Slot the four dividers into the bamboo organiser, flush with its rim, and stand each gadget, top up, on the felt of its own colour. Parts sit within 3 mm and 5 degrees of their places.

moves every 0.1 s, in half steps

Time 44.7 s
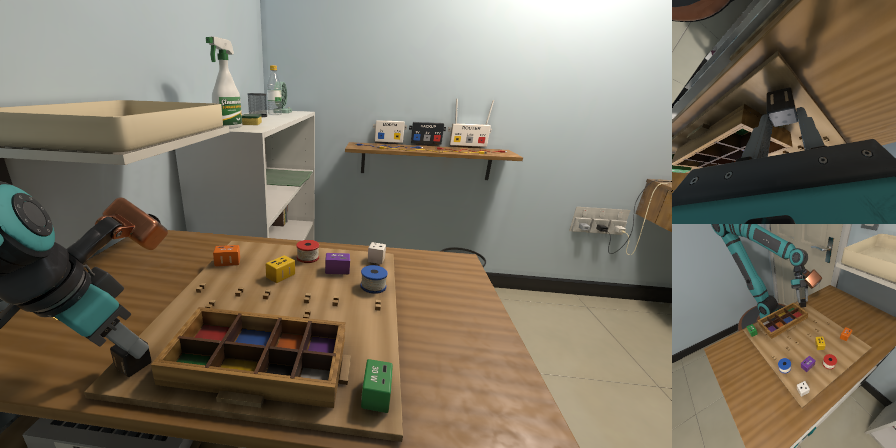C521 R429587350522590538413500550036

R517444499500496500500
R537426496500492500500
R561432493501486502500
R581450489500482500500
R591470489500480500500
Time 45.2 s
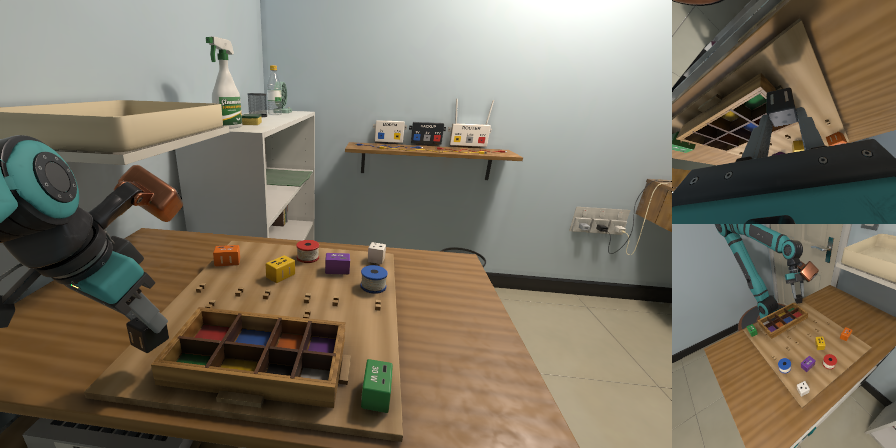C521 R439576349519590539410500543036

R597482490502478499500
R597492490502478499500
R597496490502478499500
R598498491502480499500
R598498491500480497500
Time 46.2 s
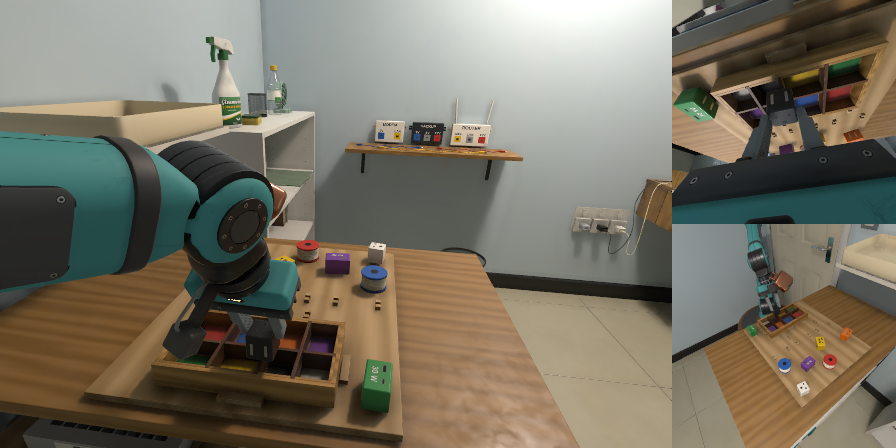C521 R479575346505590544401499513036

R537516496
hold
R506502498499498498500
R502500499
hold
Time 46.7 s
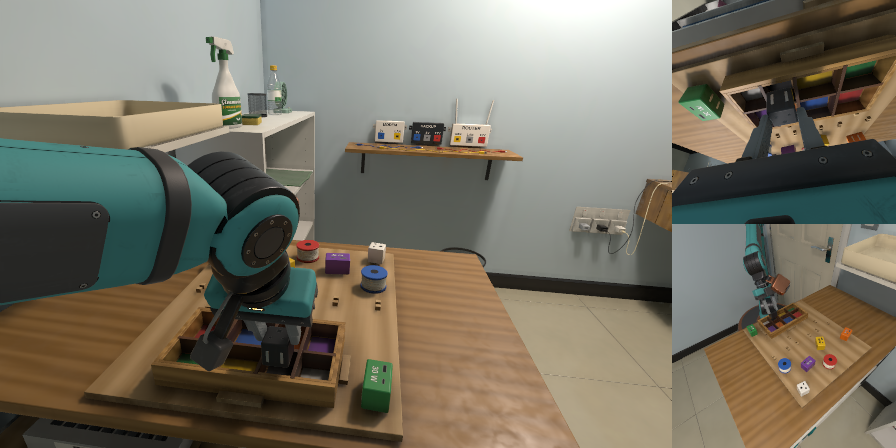C521 R482577345505590544401500511036

hold
R500510497
R502524499
R502536499
R500540500
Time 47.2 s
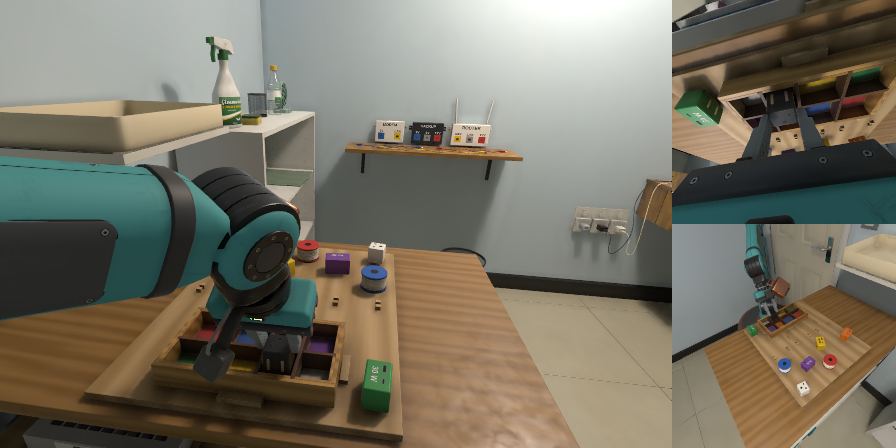C521 R482581346505590544401500511036

R500532500
R499524498
hold
R500504497500500500503
hold
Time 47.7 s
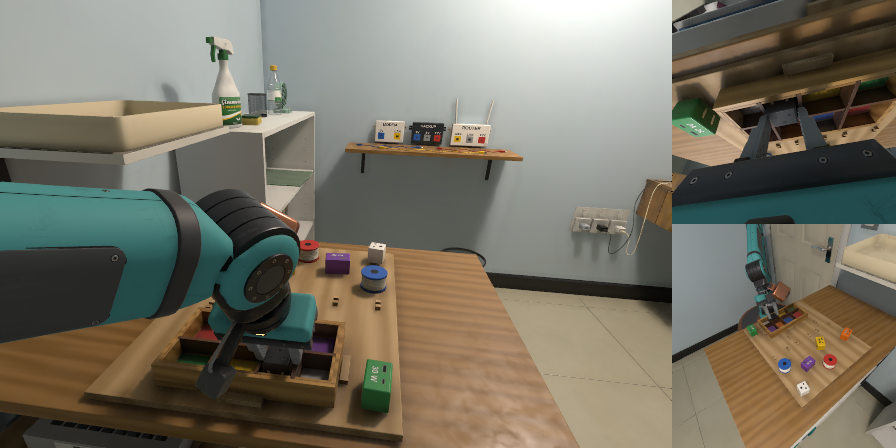C521 R482586345505590544401500511039

hold
hold
R499474498
R501454502
R511446517500502500500
R524458537500506500533
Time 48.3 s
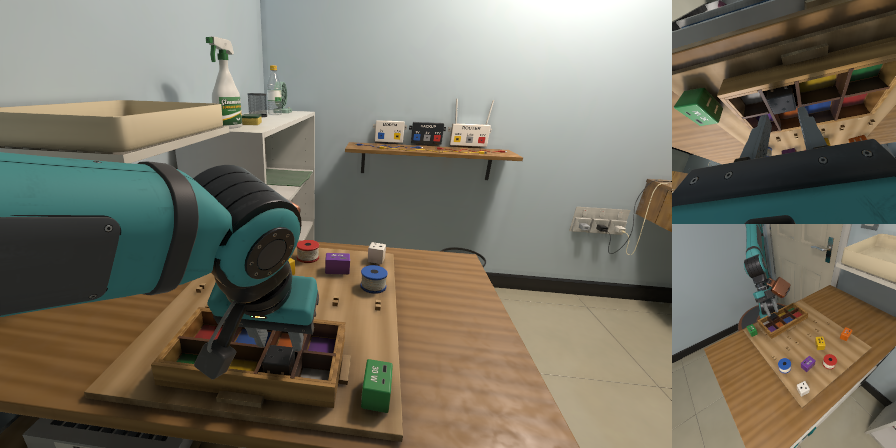C521 R483579347505590544401500511039

R544474572503508500500
R563484601503512500500
R578490624503514500500
R586494636503514500500
R588496640504516499500
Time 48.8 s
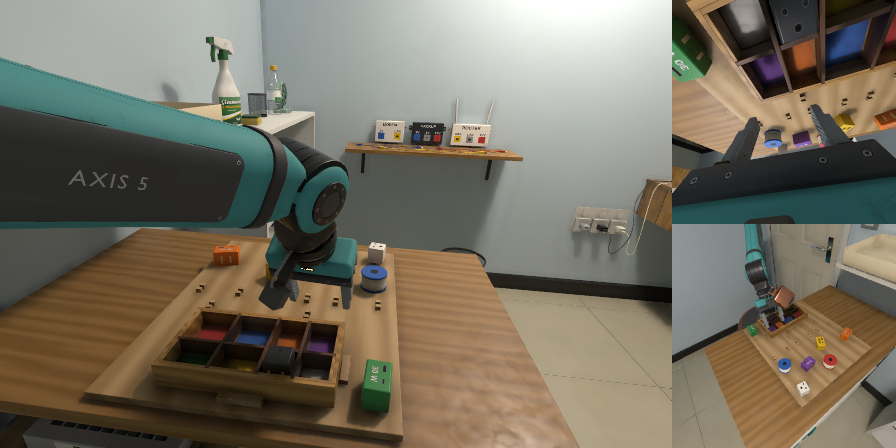C521 R497577369508589544402500520072

R588498642503516498500
R586498641503516498500
R585500639503514498500
R579508629504514499500
R570518613504512499500
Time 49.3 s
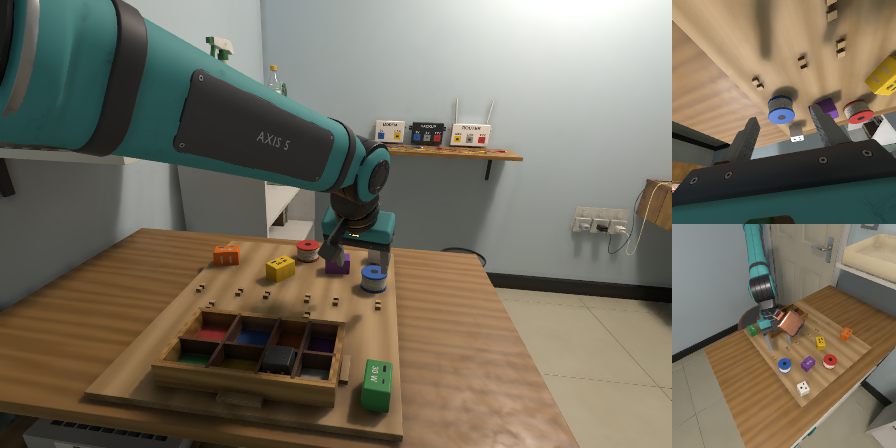C521 R514577398514589544405500530072

R549528581503510498500
R530530548
R512522521
hold
hold
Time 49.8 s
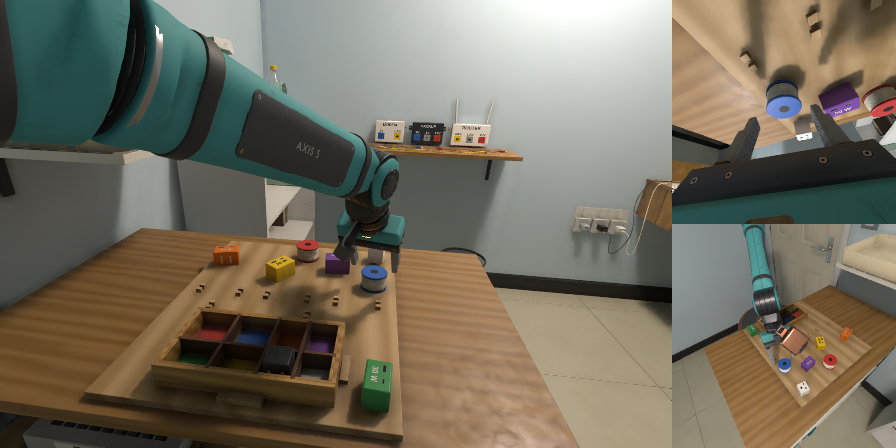C521 R519582407516588544406500534072

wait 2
R500506503
R501514507
R503524513
R503526513
R503522510
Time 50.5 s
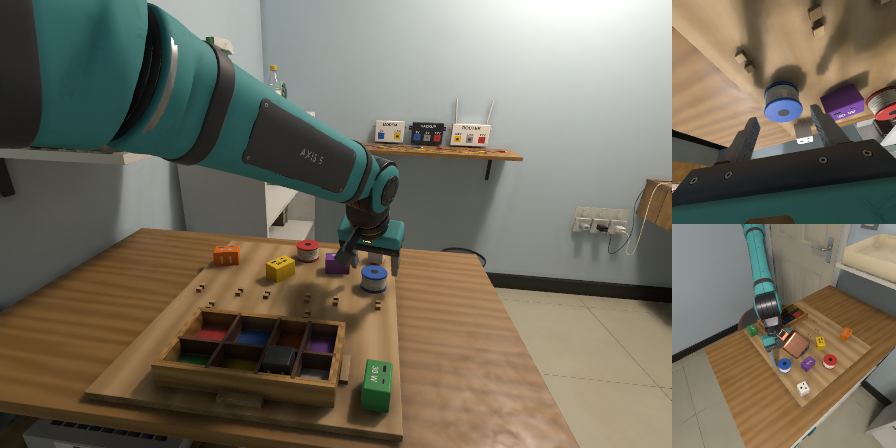C521 R520586408516588544406500534072

R502514506
hold
hold
R499498498
R499498498500500500480
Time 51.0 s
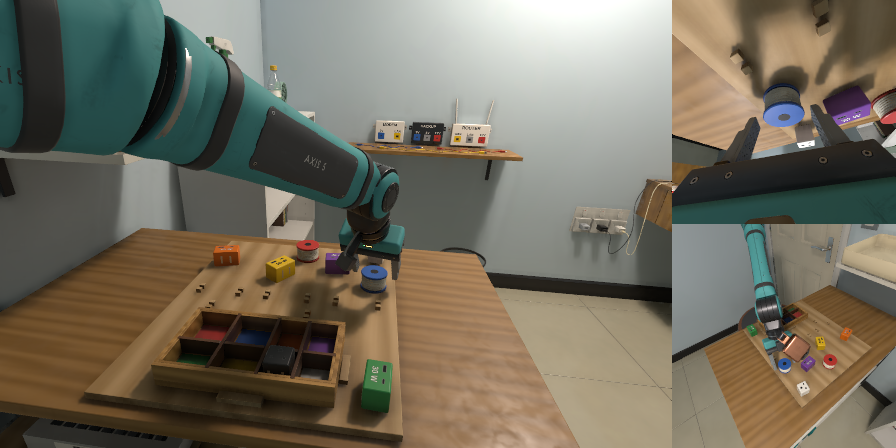C521 R520588409516588544406500534072

hold
hold
hold
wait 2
R499484498
R495466497
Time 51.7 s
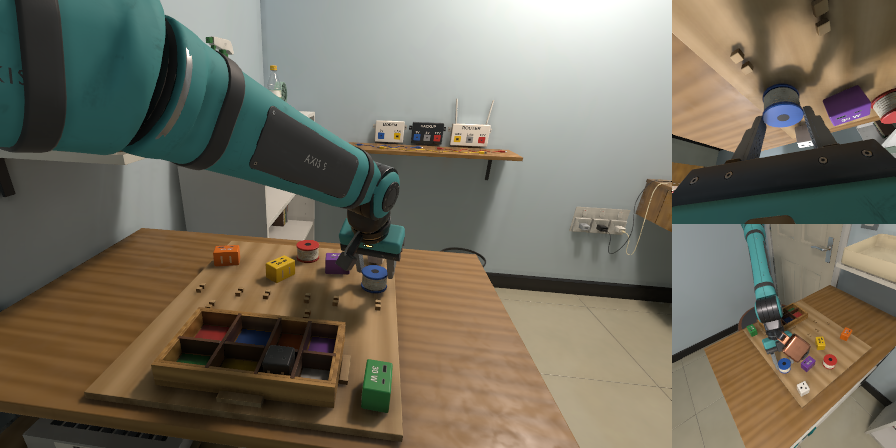C521 R521587409516588544406500534053

R482438484500498500500
R464418467500496500500
R438414442502492499500
R414426420502490499500
R394450403500486500500
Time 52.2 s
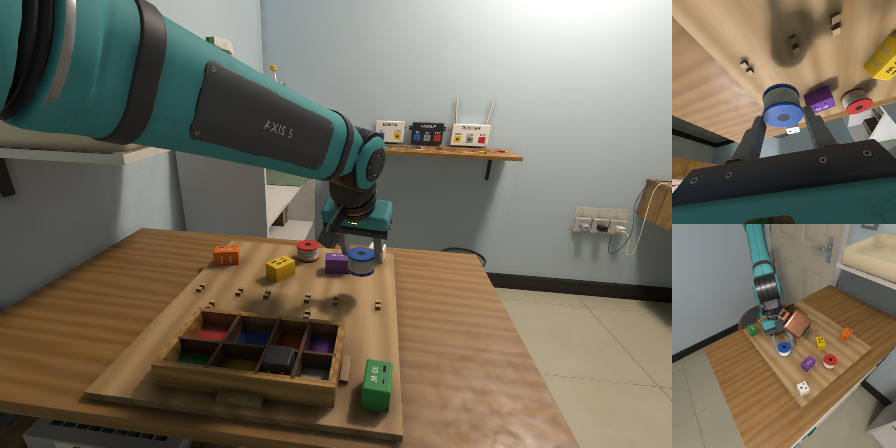C521 R510573400515588545404501530053

R384472393500484500500
R382488390500484503500
R380494388501484502500
R382498390498486501500
R383500391498484501500
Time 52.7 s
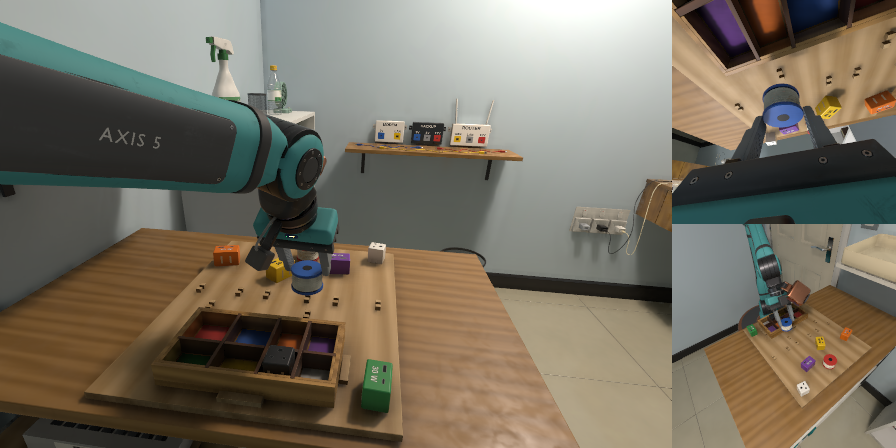C521 R486571377509588547402500519053

R391504398498486501500
R402510409500486500500
R427516430
R452520456500494500500
R477516477
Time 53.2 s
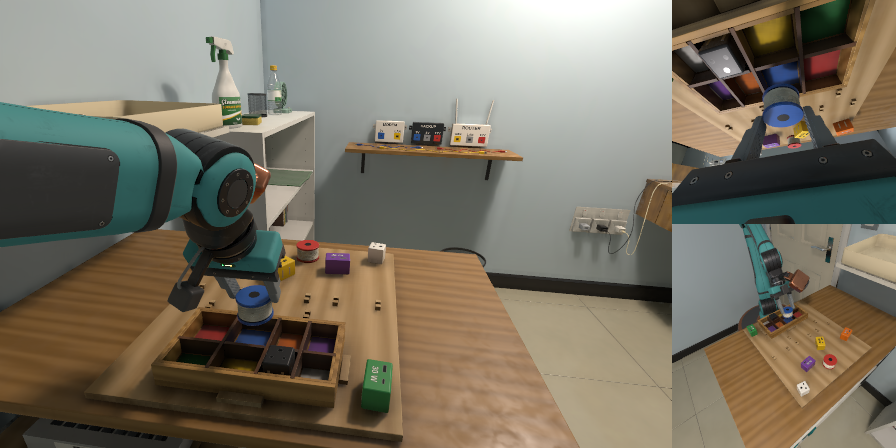C521 R470574362506588547401501512053

R490508490500498503500
hold
hold
hold
R499510498
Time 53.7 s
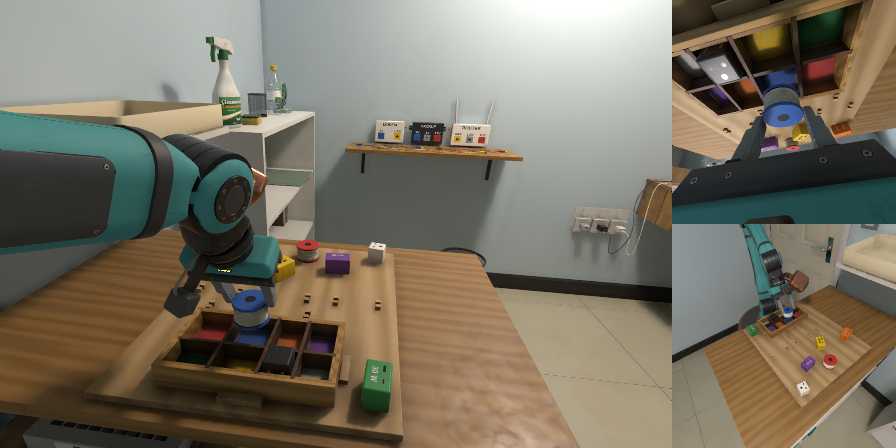C521 R469574362505588547401500511053

R499524498
R499540498
R500546497
R502544499
R500538497
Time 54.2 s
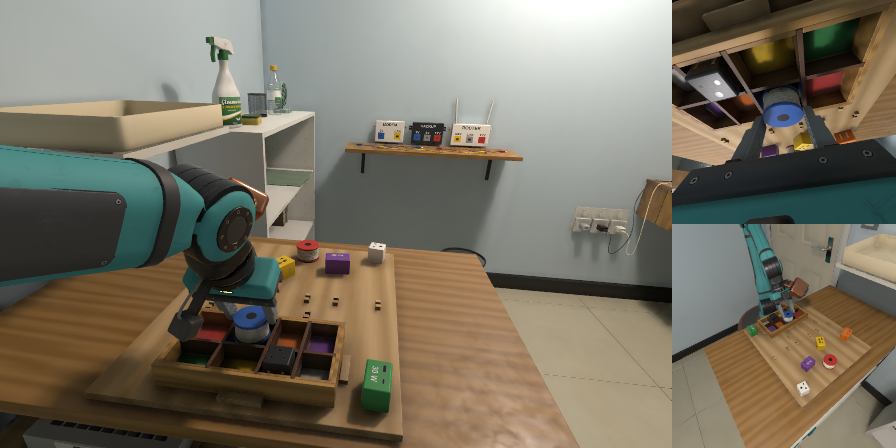C521 R469583362505588547401500511053

R499526498
R499516498
hold
R502502499500500500503
hold
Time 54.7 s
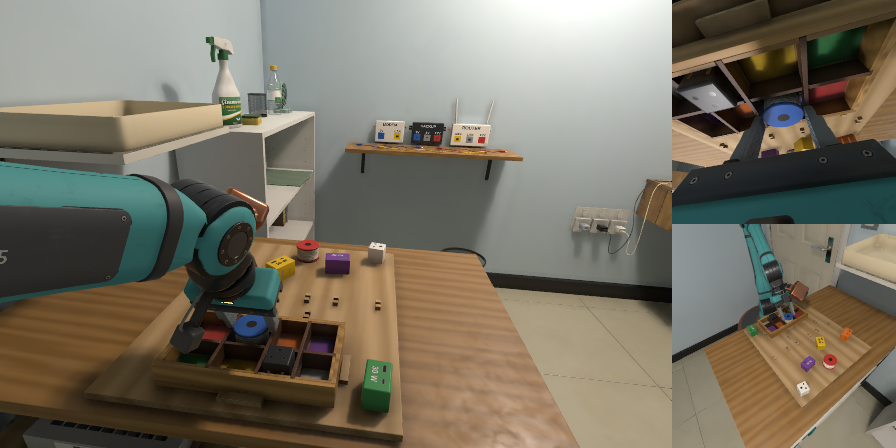C521 R469586362505588547401500511056

hold
hold
R499474498
R500454500
R500448510500494500500
R502460524500486500516
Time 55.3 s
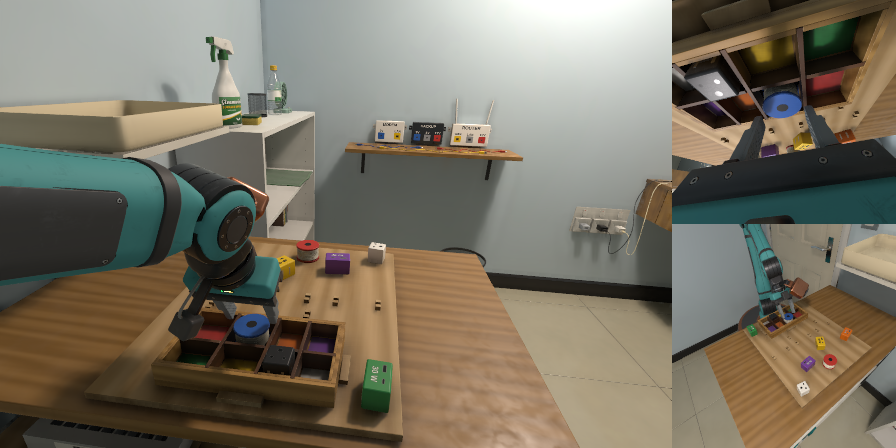C521 R469581362505588547401500511056

R503474552499472498500
R504484576499460498500
R505488603500446500500
R506492623498434501500
R507494635498428501500
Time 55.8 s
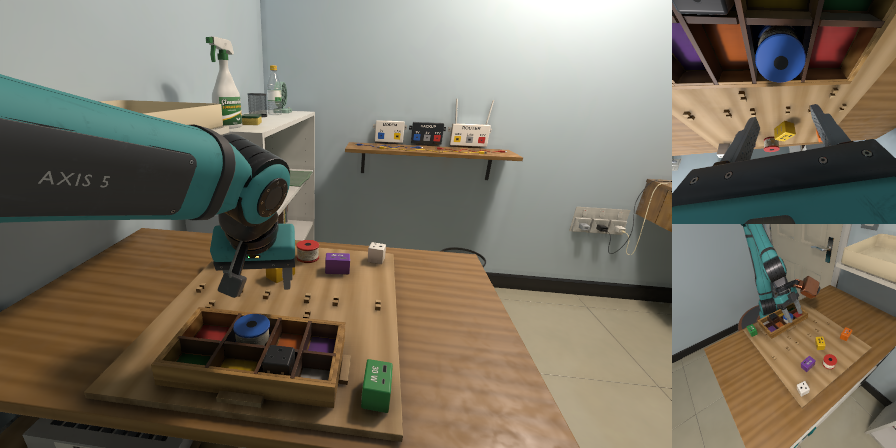C521 R470577378492589546402501481072

R507498640498426501500
R507500637500428500500
R507504630500430500500
R506512613500440500500
R504520592500450500500
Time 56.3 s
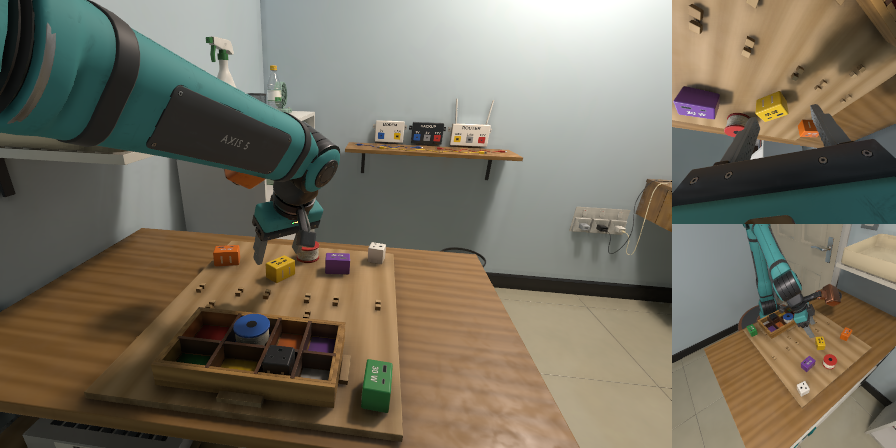C521 R471578406471589535423500436072

R503524562500466500500
R500524536500480500500
R500516516
hold
hold
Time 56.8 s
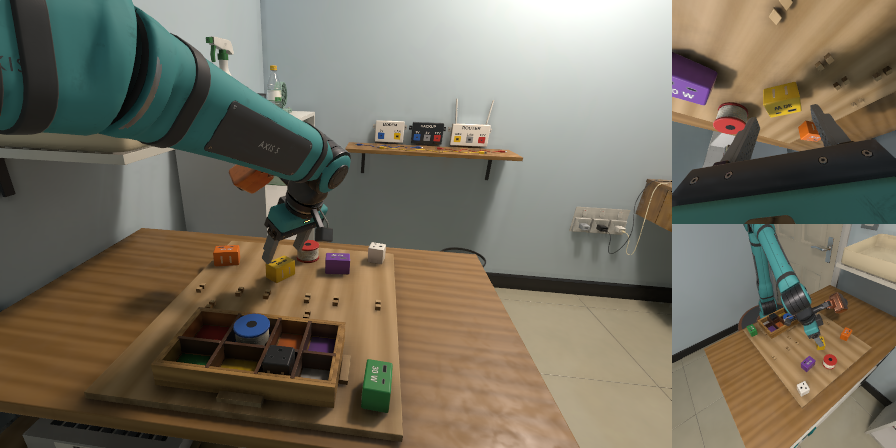C521 R472582414466589529435500424072

R499500498
hold
hold
R496506501
R491516505
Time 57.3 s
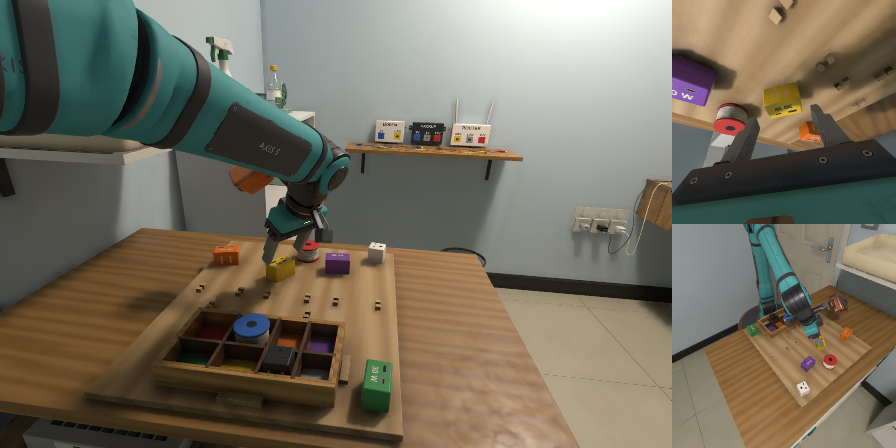C521 R472583415466589530434500425072

R488524507
R488526507
R489520506
R492514503
hold
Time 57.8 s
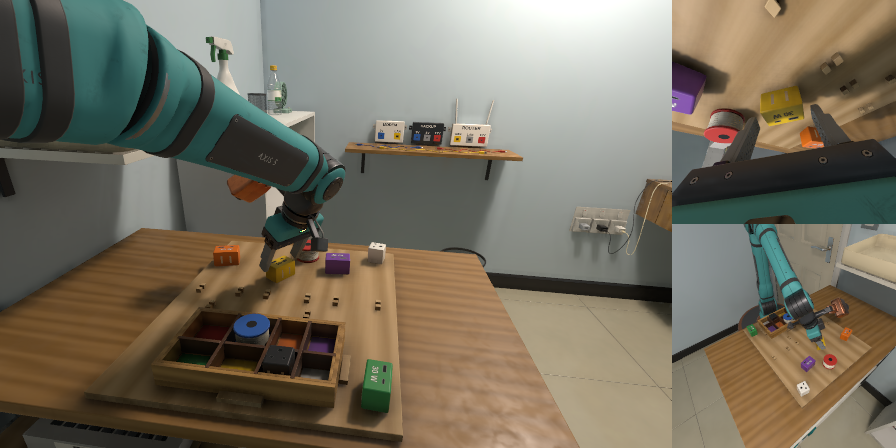C521 R470588416466589529434500425072

hold
hold
R499498498500498500480
hold
hold
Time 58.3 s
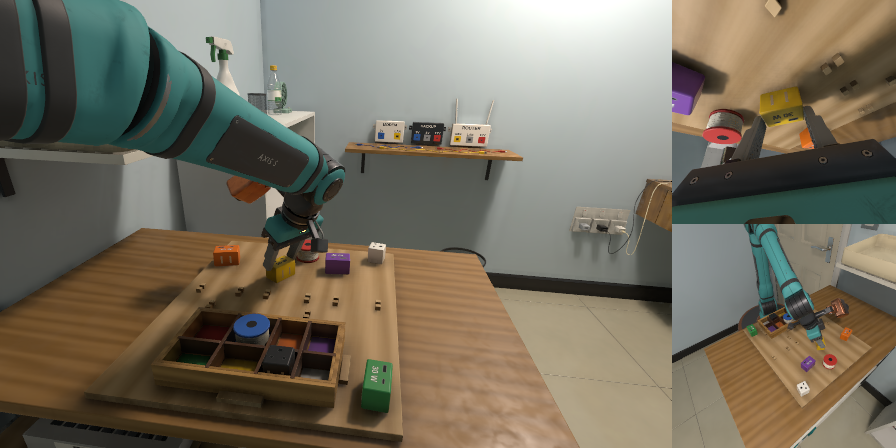C521 R470588416466589529435500424054

hold
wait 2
R499484498
R498466494500502500500
R497436477500510500500
R497418451502520499500
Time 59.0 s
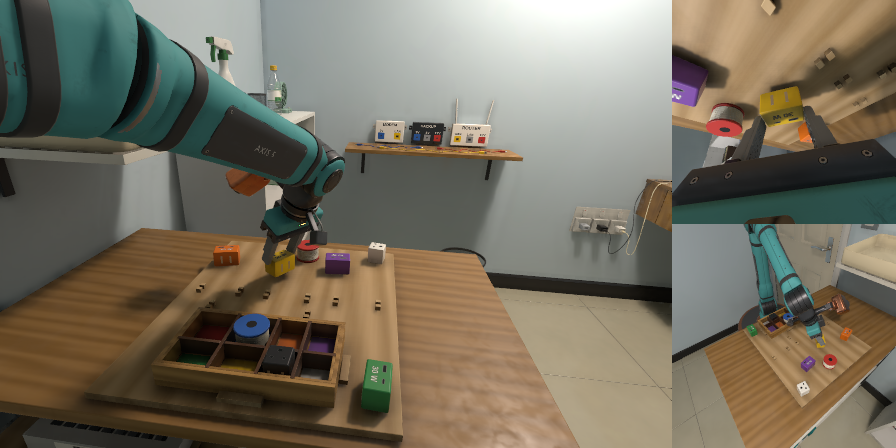C521 R470582415466589530433500426054

R496416414502534499500
R497430380502548499500
R495454356500558500500
R494474344500562500500
R493488340500564500500
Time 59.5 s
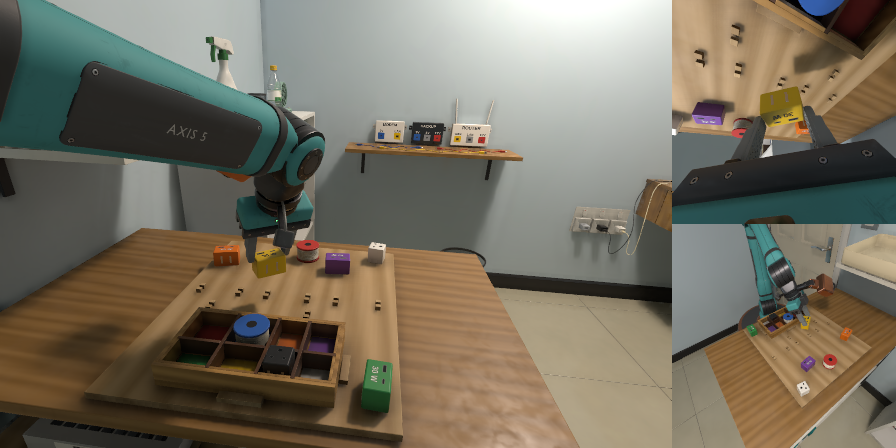C521 R469571389479589540411500454054

R493494337500564500500
R494498339500564500500
R495500340500562500500
R494504354499558498500
R496508373499550498500
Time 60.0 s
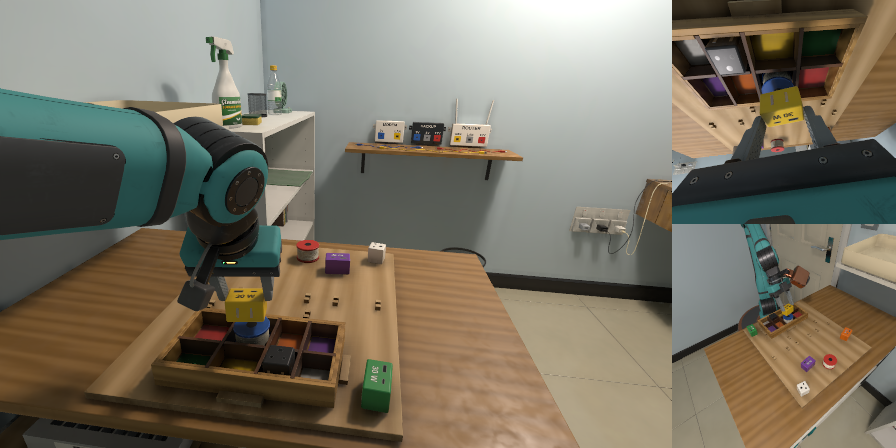C521 R468571357498589546400500497054

R498516407499536498500
R498518440500524500500
R499516470
R500508487
hold
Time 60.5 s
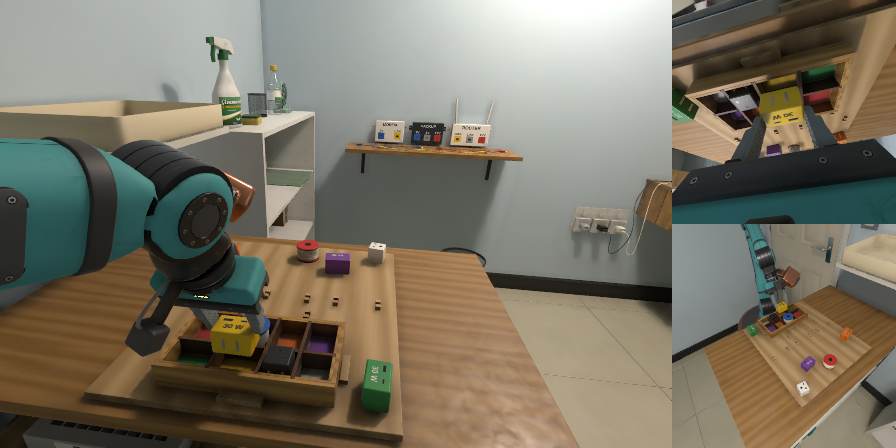C521 R468575347505589545401500511054

R502498499499500498500
hold
hold
hold
R499510498
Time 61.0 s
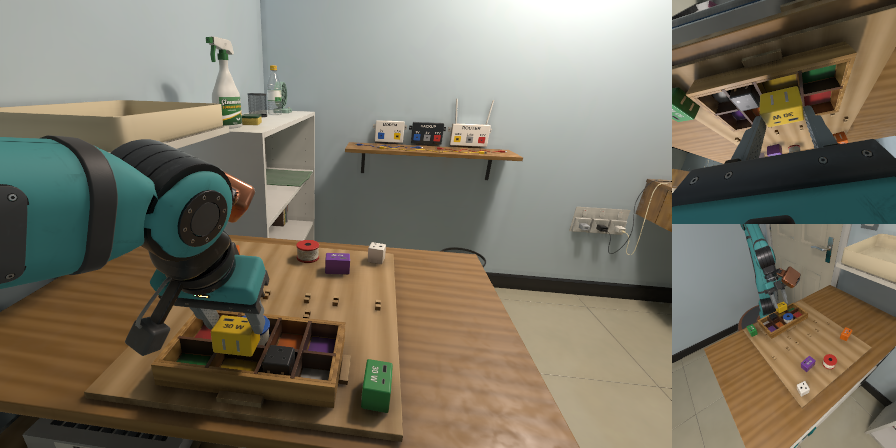C521 R468575347505589545401500511054

R499522498
R499538498
R502546499
R502546499
R502538499
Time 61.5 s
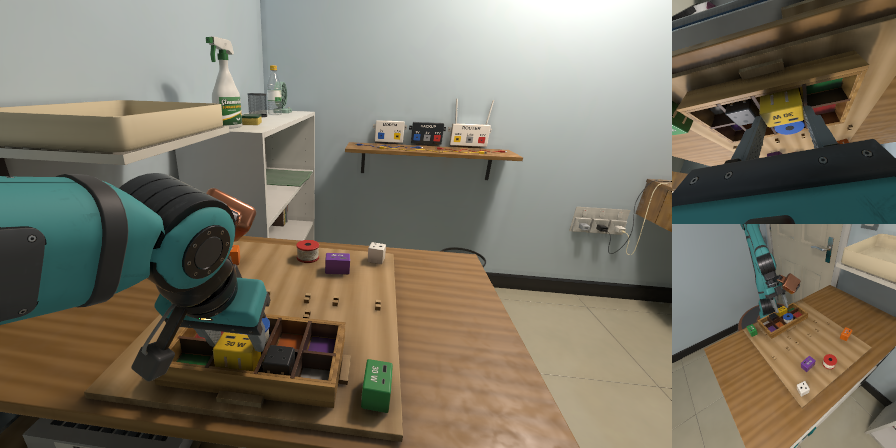C521 R468583347505589545401500511054

R500526497
R499514498
hold
R500502500500500500503
hold
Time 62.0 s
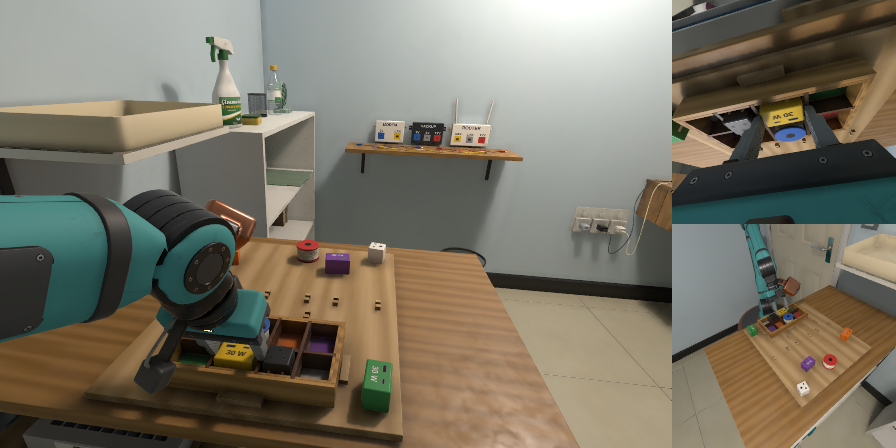C521 R468586347505589545401500511057

hold
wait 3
R500476497
R501454502
R508448517
R518456539500500500515
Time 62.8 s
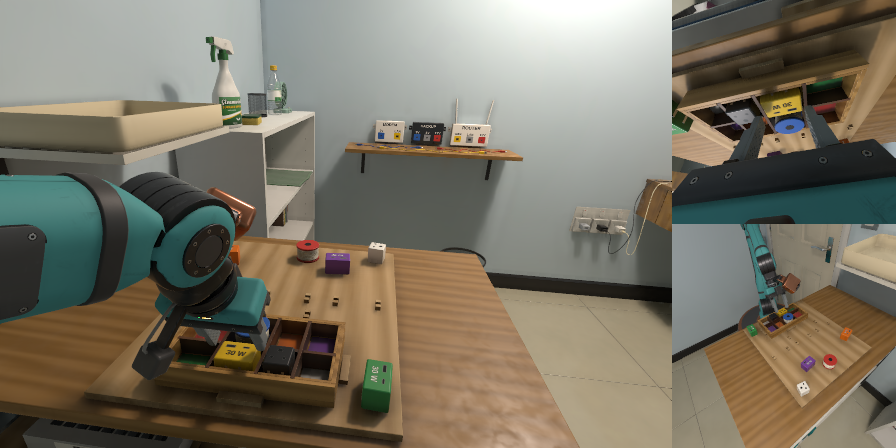C521 R468580348505589545401500511057

R533474573503498500500
R548482605503496500500
R559490629503494500500
R565496640503494500500
R566498644503494500500
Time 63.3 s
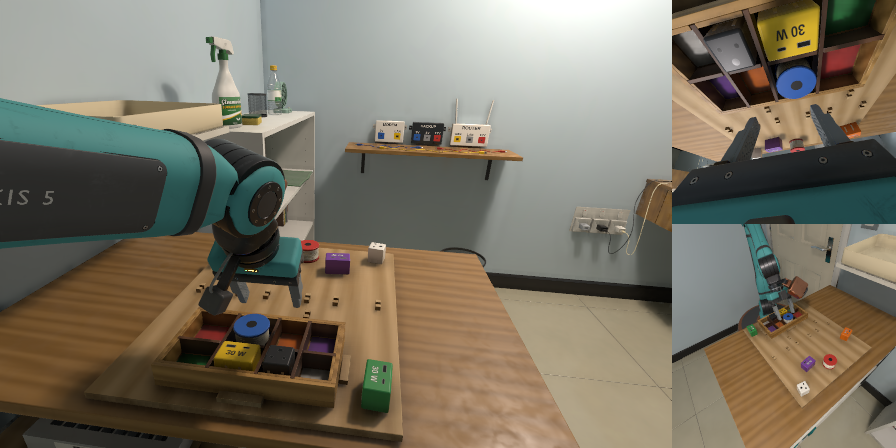C521 R477577368504589546400500508072

R566498644503494500500
R566498647504494499500
R566498647504492499500
R566498644
R564500641502494499500
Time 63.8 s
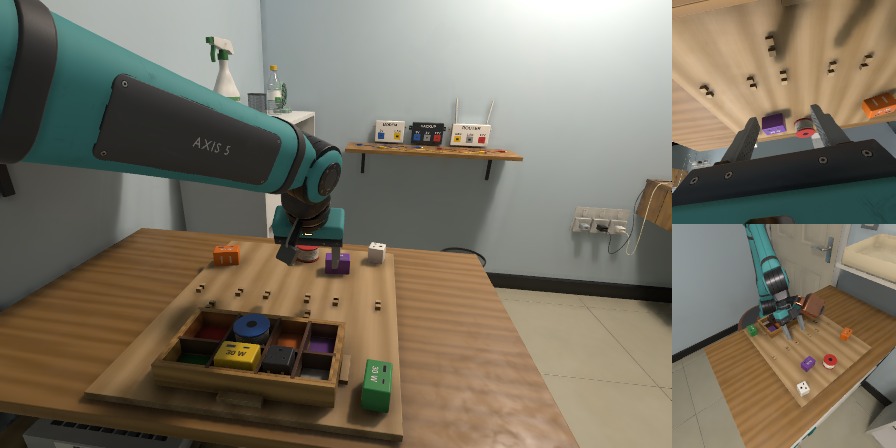C521 R491577399501588547400500503072

R559508632503494500500
R551518615504494499500
R538526583
R523528548
R509520521
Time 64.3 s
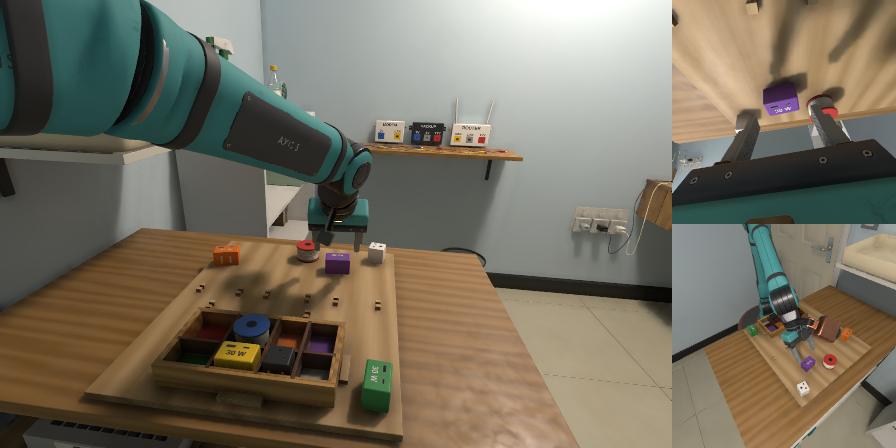C521 R501581421500588548400500500072

hold
R498502501
hold
hold
R498506504
R499514511
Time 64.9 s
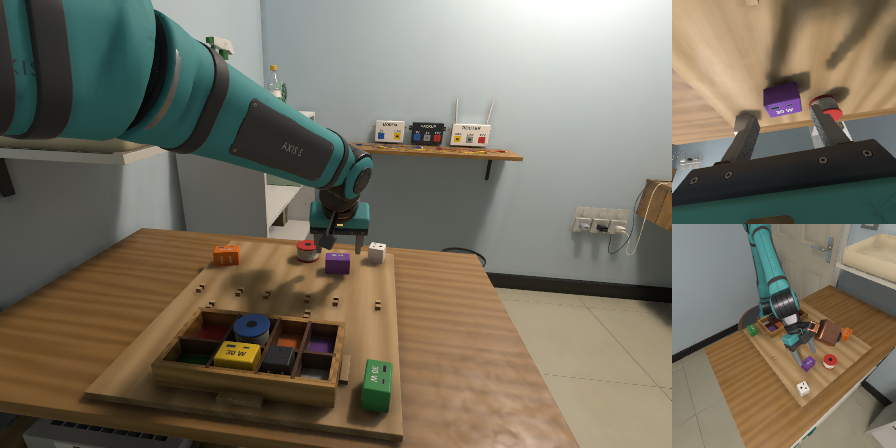C521 R501583422500587549400500500072

R498524514
R500526516
R499520511
R499512508
R498506504
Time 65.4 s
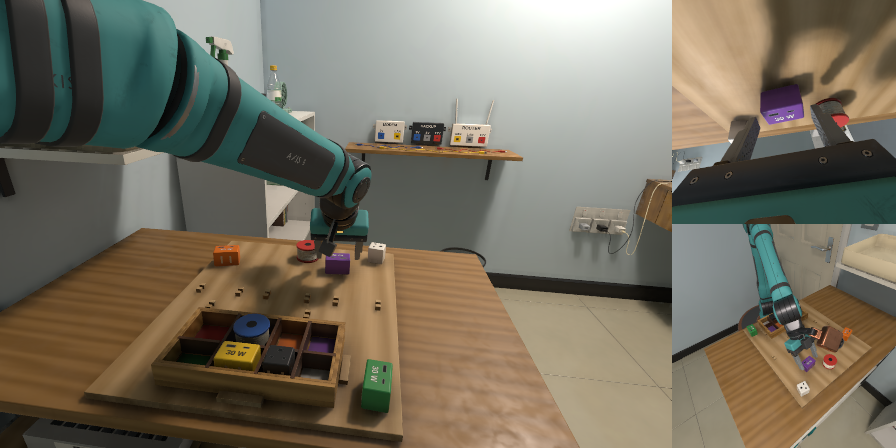C521 R501587425500587549400500500072

hold
hold
R499498498500500500480
hold
hold
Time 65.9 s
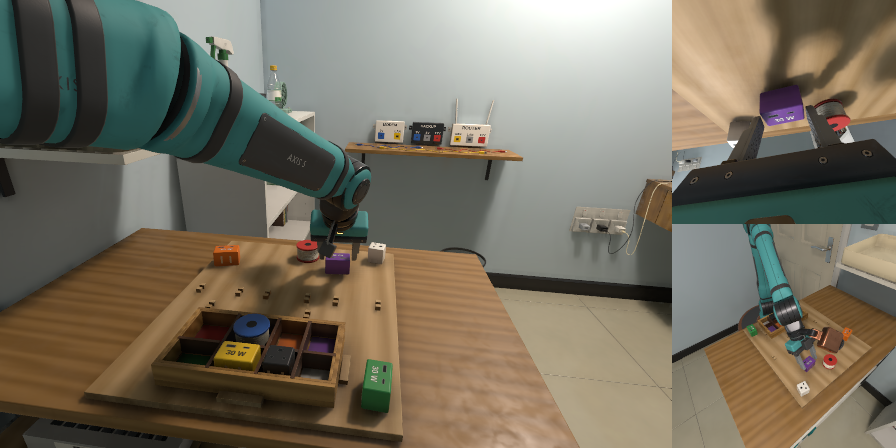C521 R501588425500587549400500500053

hold
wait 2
R498484497
R498468494500502500500
R498442481500512500500
R497424464500524500500
